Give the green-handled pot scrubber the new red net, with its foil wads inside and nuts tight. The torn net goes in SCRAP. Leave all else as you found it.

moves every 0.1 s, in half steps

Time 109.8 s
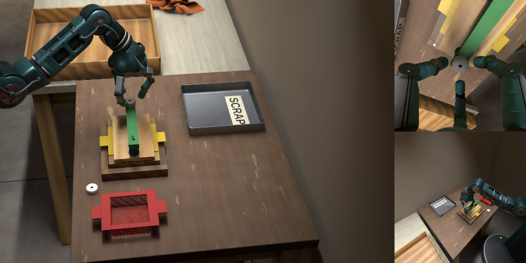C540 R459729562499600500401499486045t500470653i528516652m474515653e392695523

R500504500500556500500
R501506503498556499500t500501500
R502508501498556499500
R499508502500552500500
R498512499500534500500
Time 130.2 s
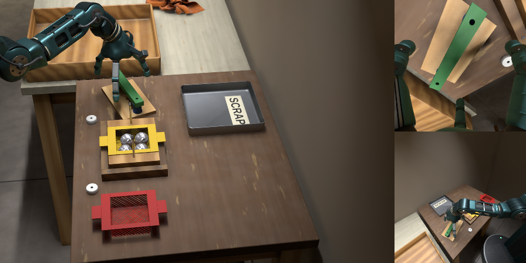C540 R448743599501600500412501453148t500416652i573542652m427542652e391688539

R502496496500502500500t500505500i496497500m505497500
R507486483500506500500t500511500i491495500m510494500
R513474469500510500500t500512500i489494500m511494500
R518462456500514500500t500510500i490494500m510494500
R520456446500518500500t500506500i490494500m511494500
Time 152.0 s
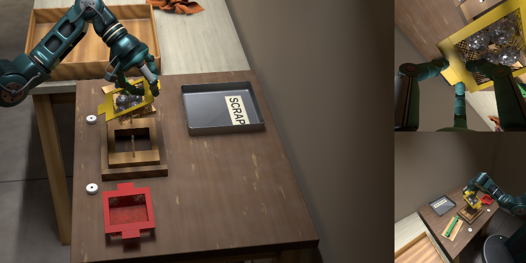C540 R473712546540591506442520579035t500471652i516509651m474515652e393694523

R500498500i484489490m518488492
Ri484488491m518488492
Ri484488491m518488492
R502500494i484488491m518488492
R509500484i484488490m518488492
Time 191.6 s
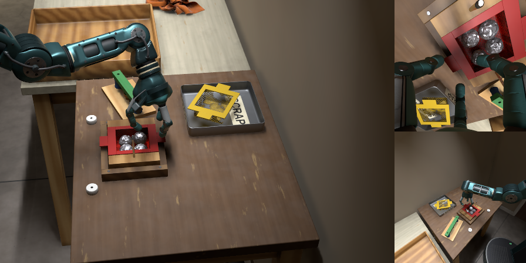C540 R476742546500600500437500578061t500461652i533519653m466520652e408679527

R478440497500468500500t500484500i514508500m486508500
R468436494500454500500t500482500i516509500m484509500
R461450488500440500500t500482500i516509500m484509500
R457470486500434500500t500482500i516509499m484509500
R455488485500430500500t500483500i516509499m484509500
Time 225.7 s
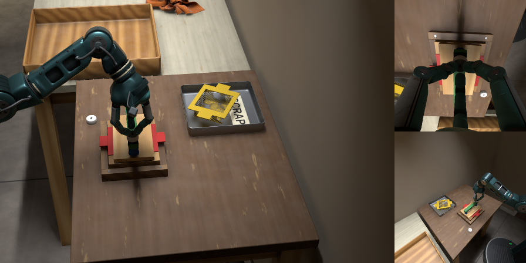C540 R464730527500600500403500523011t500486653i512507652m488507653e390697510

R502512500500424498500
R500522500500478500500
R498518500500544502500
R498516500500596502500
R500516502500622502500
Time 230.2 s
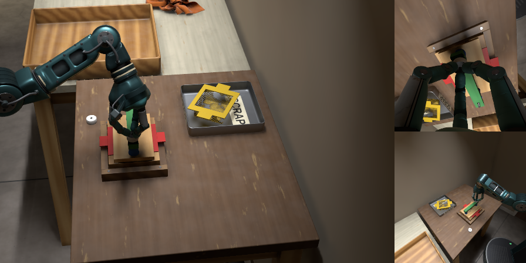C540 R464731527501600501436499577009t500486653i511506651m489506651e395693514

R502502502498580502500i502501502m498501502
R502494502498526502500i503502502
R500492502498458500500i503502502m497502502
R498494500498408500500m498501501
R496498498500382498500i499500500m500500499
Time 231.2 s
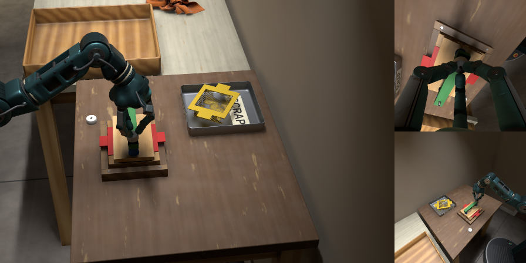C540 R465731527501600500400501492012t500486653i512507653m488507652e388698507

R498516500500544502500
R498516500500594502500
R500516502500622502500m500500501
R500514502500628502500
R500514502500630502500i502501502
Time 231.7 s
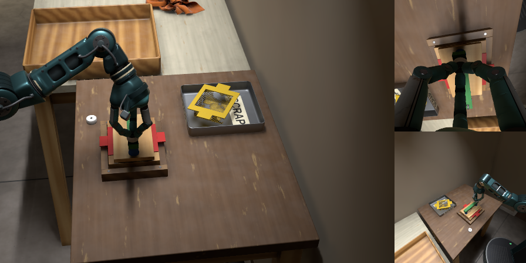C540 R464731527501600501420500560010t500486653i511506651m489507652e393695513

R500512502498622502500
R500504502496580502500t500501499i503502502m499501502
R500494502498526502500
R500492502498460500500i503502502m498501502
R500494500500408500500
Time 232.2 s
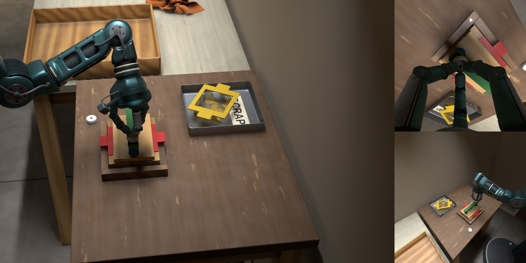C540 R465730528500600501454499589012t500487652i513507653m488507653e398691516

R496498498500382500500i499500500m500500499
R498498496500376498500t500500501i499499499
R500500498500374498500
R502502498500382498500
R502510500500424498500
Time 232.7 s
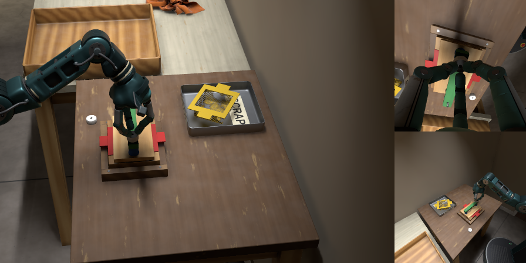C540 R464730527500600500400500503011t500487653i512507652m488507652e389697508

R500520500500478500500
R498518500500544502500
R498516500500594502500
R498516502500622502500
R500516502498628502500
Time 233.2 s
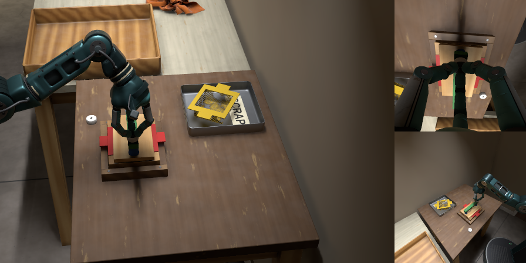C540 R464731527501600501409500541009t500487653i511506651m489506651e391696511

R500516502498630502500i502501502m499501502
R500512502498622502500t500499500
R500504502498580502500
R500494502498526502500t500499499i503502502m498501502
R500492500498460500500m497502502
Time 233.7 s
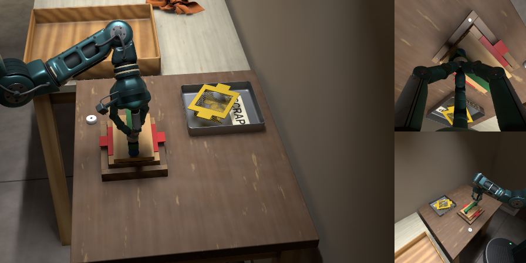C540 R464731527500600501465499594009t500486653i511506652m490506652e400690517

R498494500500408500500t500501500i502501501
R496498498500380500500i499500500m500500499
R498498498500376498500
R500500498500374498500
R502502498500382498500
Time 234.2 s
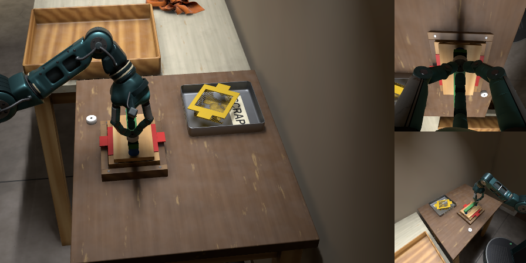C540 R464730528500600501403499523011t500486653i512507653m488507652e390697510

R502512498500424498500
R500520500500478498500
R498518500500544502500
R498518502500594502500
R498516504500622504500
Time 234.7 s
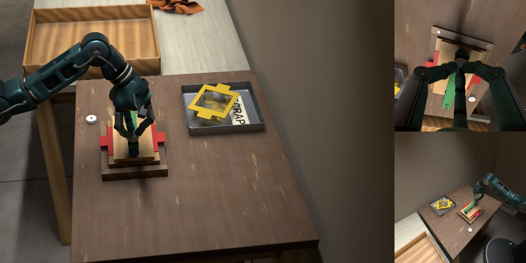C540 R464731527501600501402501521010t500486653i511506652m488507652e389697509

R498516504500628502500i502501501
R500516504500628502500m500500501
R500514504498622502500
R500504502498582502500
R500494502498526502500i503502502
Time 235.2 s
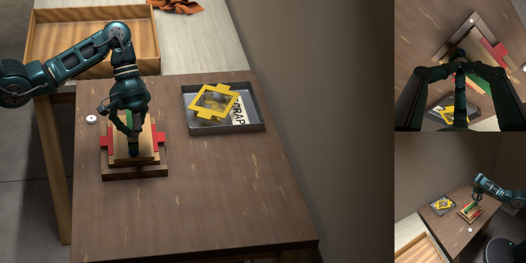C540 R464731527501600501464499593009t500486653i511506651m490506652e400690517

R500492502498458500500m498501502
R498494500498408500500
R496498498500382500500i499500500m499500500
R498498496500376498500
R500498498500374498500
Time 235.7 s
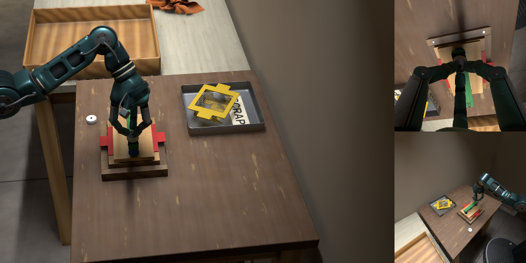C540 R464730528499600501410499544012t500486653i513507653m488507653e392695511

R502502498500382498500
R502512500500424498500
R500522500500478498500
R498518500500544502500
R498518500500594504500
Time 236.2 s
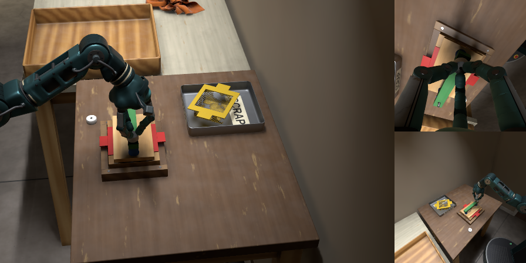C540 R464731527501600500400501502010t500486653i511506652m488507652e388697508

R500516502500622504500
R500516502500628502500
R500516502498630502500i502501501
R500516502498622502500
R502516502496580500500i502501502
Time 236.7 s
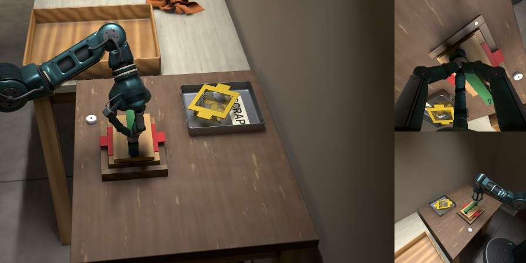C540 R464731527500600502453499588009t500486653i511506651m489506652e398691516

R502514502496534500500
Ri503502502m498501502
hold
hold
R500504500i503502503
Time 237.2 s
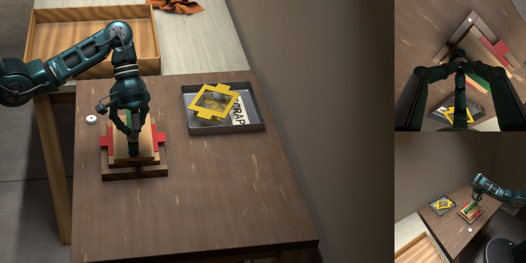C540 R464731527501600501466500594009t500486653i511506651m489506652e400689517

R500494500500494502500m497502502
R500494502500454502500i504502503
R500496500500408500500m499501501
R496498498500380498500i500500499m501500499
R496498496500376498500i499499499
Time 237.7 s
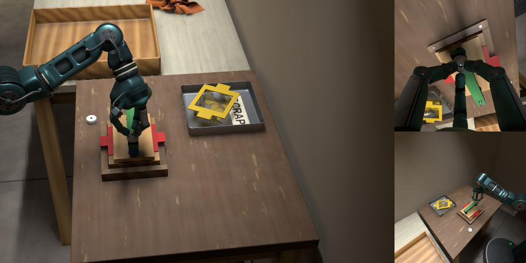C540 R465730528499600501430499571013t500486653i514508654m487508654e394694513

R498498498500374498500i498499498
R502502498500382498500
R504512500500424498500
R502520500500478498500
R498516502500544500500
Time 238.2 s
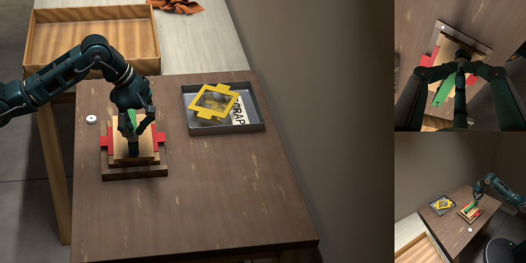C540 R465731527501600500400501491011t500486653i512507652m488507652e388698507

R496514500500594502500
R500514502500622502500
R500514502500628502500i502501502m499501502
R500514502498630502500
R500512502498622502500m498501502
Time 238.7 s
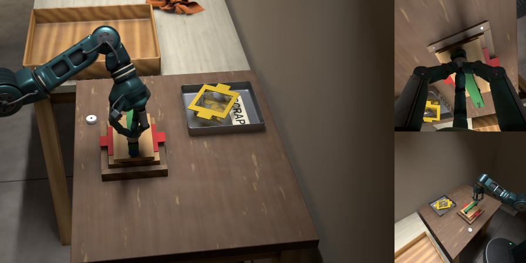C540 R464731527501600501436499577009t500486653i511506651m490506652e395693514

R500504502498580502500i503502503
R500494500498526502500m497502502
R500494502498460502500
R498496500500408500500i503502502
R496498498500380498500i500500499m500500499
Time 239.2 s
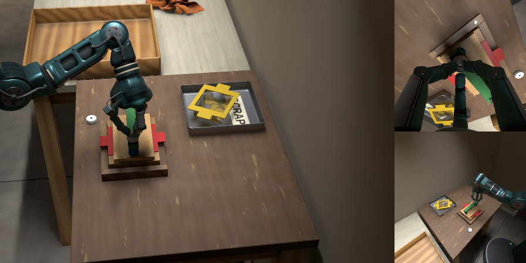C540 R465731528499600501446499584012t500486653i513507654m487507653e396692515

R498498496500376498500
R500498498500376498500i499499499
R502502500500384498500
R502512500500422498500
R500518500500476500500
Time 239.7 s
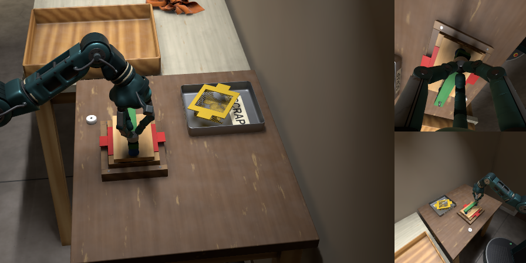C540 R465731527500600500400500492011t500486653i512507653m488507652e388698507

R498516500500544502500
R498516500500596502500
R498516502500622502500m501500501
R500514502500628502500
R500514504498628502500i503502502
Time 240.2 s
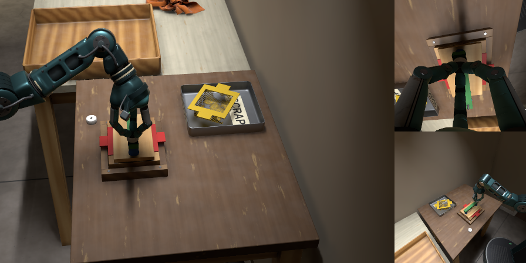C540 R464731527500600502421499561009t500486653i510506651m488507652e393695513

R500512502498620502500
R500504500498580502500
R500496500498528502500i504502502
R500494500498460500500m498501501
R498494500498408500500
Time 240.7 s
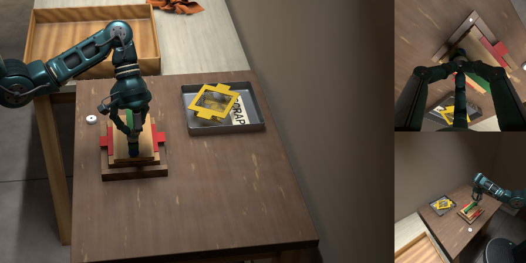C540 R465731528500600501455499589011t500486653i513507653m489507653e398691516

R496496498498380500500i500500499
R498498498500376498500
R500500498500376498500i499499500
R502502498500384498500
R502510500500424498500
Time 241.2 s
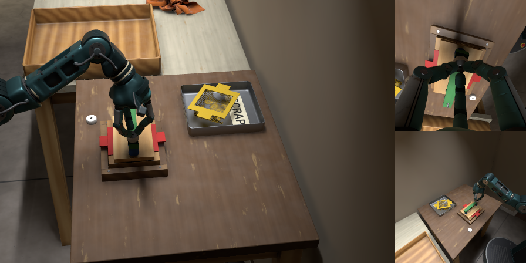C540 R464730527500600500400500503012t500486653i513507653m488507653e389697508

R500520500500476500500
R498516500500544502500
R498516500500596502500
R500516502500622502500i501500500
R500516502500628502500m500500501
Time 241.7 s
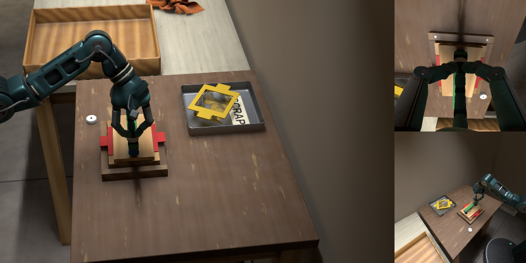C540 R464731527500600501409500542010t500486653i511506652m488507652e391696511

R500516502500628502500i501501501
R500512502498622502500
R500504500496580502500i502501502
R500496500496526502500
R500494500498460500500m498501501
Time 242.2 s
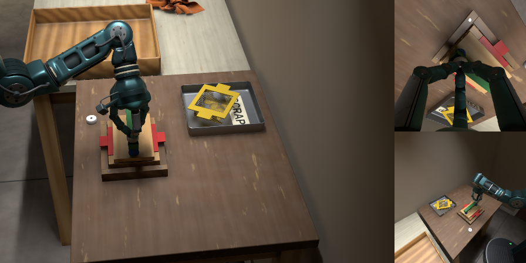C540 R464731527500600501464499593010t500486653i511506652m489506652e400690517

R498496500500408500500i502501501
R496498498500382500500
R498498498500376498500i500500499
R500498498500376498500
R502502498500382498500m501500500
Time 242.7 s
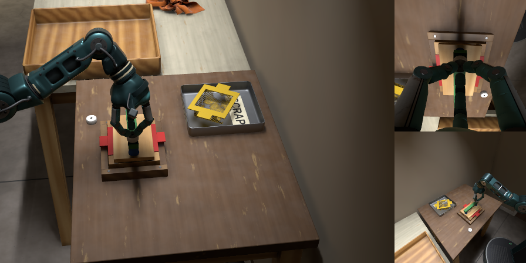C540 R464730528500600501403499523012t500486653i512507652m487507653e390697510

R502510500500424498500
R500518500500478498500
R498516500500544500500
R498516498500594502500
R500516500500622504500i500500501
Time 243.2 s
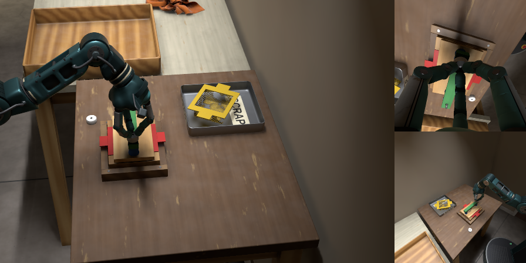C540 R464731527501600501401501510010t500486653i511507651m489506652e389697509

R502514500498630504500m498501501
R502514500498630502500
R500514500498622502500i501501502
R500504500498580502500m497502501
R500496500496526502500m497502501
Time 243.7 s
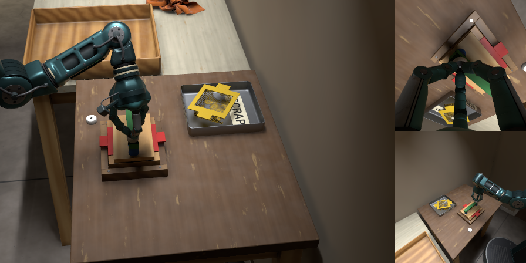C540 R464731527500600501463499593010t500486653i511506652m489506652e400690517

R500494502498458500500i502501502m497501502
R500496500500408500500i502501502m499500501
R496498498500382500500i501500500m501499500
R496498496500376498500
R498498498500374498500
